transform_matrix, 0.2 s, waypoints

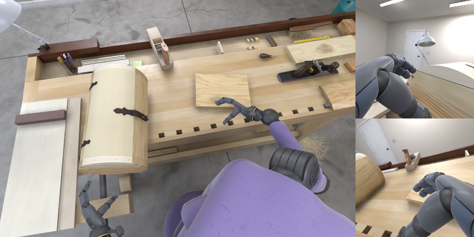R 296 -454 1045, 59 64 -50, 72 -69 -4, 83, tips 17 -11 104, 26 92 107, 7 92 107. L 486 103 1135, 38 -77 -50, -90 -18 -40, 83, tips 17 11 104, 26 -92 107, 7 -92 107. Camera 238 17 1901, 22 -35 -91, -83 -56 1
right matrix: 0.369 0.722 0.585 0.296 0.341 -0.691 0.637 -0.454 0.864 -0.036 -0.502 1.045; gripper: 0.083; thumb: 0.017 -0.011 0.104; index: 0.026 0.092 0.107; middle: 0.007 0.092 0.107
left matrix: -0.220 -0.896 0.384 0.486 -0.605 -0.183 -0.775 0.103 0.765 -0.403 -0.502 1.135; gripper: 0.083; thumb: 0.017 0.011 0.104; index: 0.026 -0.092 0.107; middle: 0.007 -0.092 0.107

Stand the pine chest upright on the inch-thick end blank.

right matrix: 0.348 0.758 0.552 0.349 0.413 -0.652 0.636 -0.452 0.842 0.007 -0.540 1.034
left matrix: -0.329 -0.808 0.489 0.503 -0.669 -0.166 -0.724 0.113 0.666 -0.566 -0.486 1.138
